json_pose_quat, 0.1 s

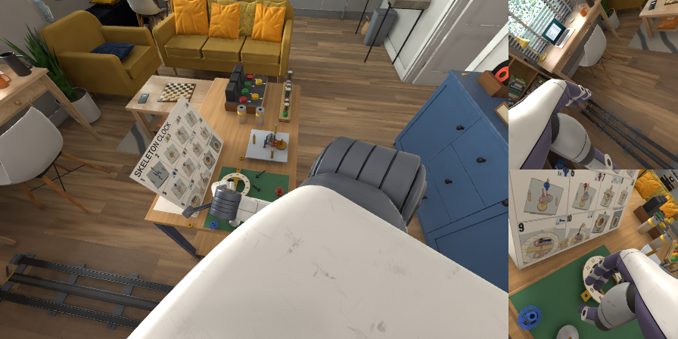R 384 -232 108, 1 -1 -100, 82 -57 1, 28, tips 15 25 124, 23 68 125, 6 69 125, -10 40 66, -22 39 59. L 539 151 523, 0 0 -100, -100 0 0, 96, tips 15 12 123, 21 -106 124, 4 -106 125, -13 -107 122, -28 -104 102. Base. Head -52 55. Camera 95 -57 767, 36 -45 -82, -78 -62 0
{"right": {"position": [0.384, -0.232, 0.108], "rotation": [0.006, 0.885, 0.465, 0.001], "gripper": 0.028, "thumb": [0.015, 0.025, 0.124], "index": [0.023, 0.068, 0.125], "middle": [0.006, 0.069, 0.125], "ring": [-0.010, 0.040, 0.066], "little": [-0.022, 0.039, 0.059]}, "left": {"position": [0.539, 0.151, 0.523], "rotation": [0.000, 0.707, -0.707, 0.000], "gripper": 0.096, "thumb": [0.015, 0.012, 0.123], "index": [0.021, -0.106, 0.124], "middle": [0.004, -0.106, 0.125], "ring": [-0.013, -0.107, 0.122], "little": [-0.028, -0.104, 0.102]}, "base": [0.000, 0.000, 0.000], "head": [-0.901, 0.959]}

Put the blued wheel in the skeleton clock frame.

{"right": {"position": [0.375, -0.181, 0.099], "rotation": [0.004, 0.875, 0.485, 0.000], "little": [-0.021, 0.039, 0.059]}}
